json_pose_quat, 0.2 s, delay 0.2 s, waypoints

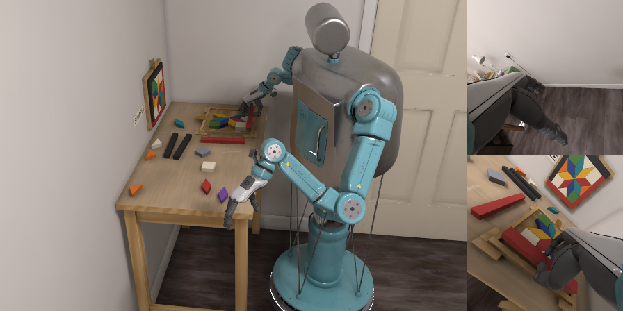R 121 -525 45, 1 3 -100, 86 -50 0, 9, tips 18 30 107, 18 64 107, 6 44 63. L 507 242 148, 0 0 -100, -95 -31 0, 96, tips 15 12 123, 21 -106 124, 4 -106 125. Base. Camera 966 1262 1052, -33 -78 -53, -92 39 0
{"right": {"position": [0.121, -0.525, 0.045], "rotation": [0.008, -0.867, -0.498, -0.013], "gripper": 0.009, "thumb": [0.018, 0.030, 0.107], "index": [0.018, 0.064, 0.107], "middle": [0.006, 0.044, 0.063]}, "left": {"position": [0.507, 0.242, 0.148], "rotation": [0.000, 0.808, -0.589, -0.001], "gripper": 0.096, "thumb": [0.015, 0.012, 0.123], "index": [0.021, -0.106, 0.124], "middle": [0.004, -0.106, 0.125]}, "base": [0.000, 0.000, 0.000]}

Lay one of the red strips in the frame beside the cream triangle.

{"right": {"position": [0.122, -0.523, 0.041], "rotation": [0.027, -0.863, -0.505, -0.006], "gripper": 0.000, "thumb": [0.019, 0.042, 0.101], "index": [0.020, 0.053, 0.102]}, "left": {"position": [0.507, 0.242, 0.149], "rotation": [-0.001, 0.808, -0.589, -0.002]}}
